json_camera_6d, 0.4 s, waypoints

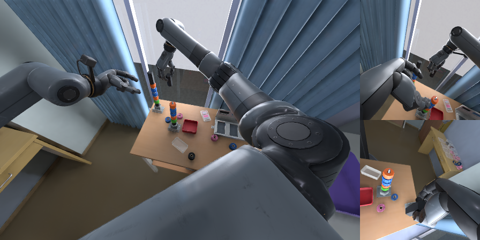R -66 -252 696, 17 44 88, -80 58 -13, 22, tips 17 28 123, 25 67 125, 6 66 124, -14 42 56. L -175 -133 466, 74 15 66, 39 70 -60, 33, tips 17 -12 124, 27 -80 125, 6 -44 75, -13 -40 67. Base. Head -27 56. Camera 767, 0 -56 -83
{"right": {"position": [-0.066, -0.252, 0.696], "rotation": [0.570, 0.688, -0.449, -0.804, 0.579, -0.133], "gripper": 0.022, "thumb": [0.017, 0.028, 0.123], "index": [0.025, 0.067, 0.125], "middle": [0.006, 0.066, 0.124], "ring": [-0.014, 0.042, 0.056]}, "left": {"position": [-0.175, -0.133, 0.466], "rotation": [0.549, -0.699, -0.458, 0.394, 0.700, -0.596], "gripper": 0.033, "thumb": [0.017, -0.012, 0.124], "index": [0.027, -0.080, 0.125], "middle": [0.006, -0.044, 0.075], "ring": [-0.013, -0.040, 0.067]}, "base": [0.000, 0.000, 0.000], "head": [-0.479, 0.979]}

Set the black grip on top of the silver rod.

{"right": {"position": [-0.057, -0.227, 0.655], "rotation": [0.936, 0.294, -0.195, -0.345, 0.875, -0.339], "gripper": 0.007, "thumb": [0.020, 0.047, 0.117], "index": [0.024, 0.055, 0.122], "middle": [0.006, 0.056, 0.120], "ring": [-0.013, 0.042, 0.056]}, "left": {"position": [-0.175, -0.133, 0.465], "rotation": [0.549, -0.699, -0.458, 0.394, 0.700, -0.596], "gripper": 0.034, "thumb": [0.017, -0.012, 0.124], "index": [0.027, -0.080, 0.125], "middle": [0.006, -0.044, 0.074], "ring": [-0.013, -0.040, 0.067]}, "base": [0.000, 0.000, 0.000], "head": [-0.476, 0.978]}
